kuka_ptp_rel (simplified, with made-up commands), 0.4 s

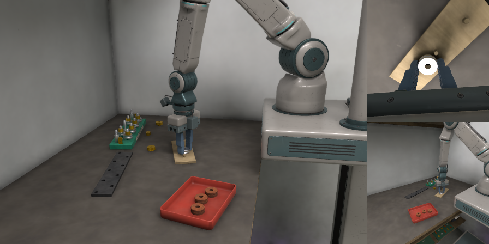R joints -25 39 -13 132 42 13 -1, 414 80 824, 0 0 -100, -44 -90 0, 31. Torso joints 562. Base. Camera 169 1090 1252, 23 -92 -31, -97 -23 -3

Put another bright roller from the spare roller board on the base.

PTP_REL {A1 -5.00, A2 -4.77, A3 -6.02, A4 0.69, A5 -4.34, A6 5.28, A7 2.28}
GRIP(25.4)
